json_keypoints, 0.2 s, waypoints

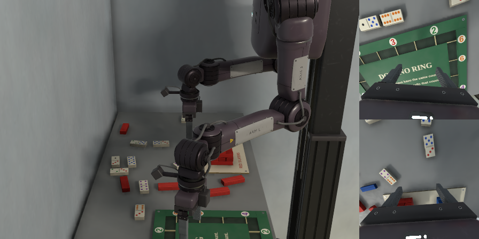R 328 -107 85, -1 1 -100, -1 -100 -1, 90. L 322 439 76, 0 0 -100, -34 -94 0, 90. Base. Camera 330 1409 813, 2 -91 -41, -100 -2 0
{"right": {"points": [328.6, -108.0, 205.0, 328.6, -52.5, 85.3, 327.0, -162.2, 84.7]}, "left": {"points": [322.4, 439.3, 195.5, 304.0, 387.4, 75.6, 340.8, 490.7, 75.5]}, "base": [0.0, 0.0, 0.000]}

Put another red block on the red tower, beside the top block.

{"right": {"points": [383.0, -142.6, 197.5, 383.6, -87.5, 77.6, 381.7, -197.2, 77.4]}, "left": {"points": [322.5, 439.3, 195.4, 304.1, 387.4, 75.5, 340.9, 490.7, 75.3]}}
